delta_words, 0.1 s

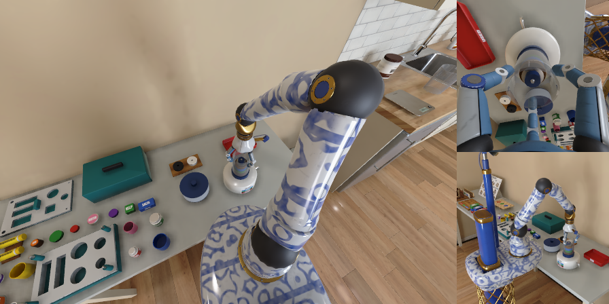R 60 632 446, 0 100 0, -36 0 -93, 74, tips 0 -44 146, 38 21 146, -41 23 146. Base. Head -17 53. Camera 829, 0 80 61, 100 0 0

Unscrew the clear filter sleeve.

R left 2 up 2 away 1 ccw 27 tipleft 1 close 15t500523494i472484490m528484491 B500500500
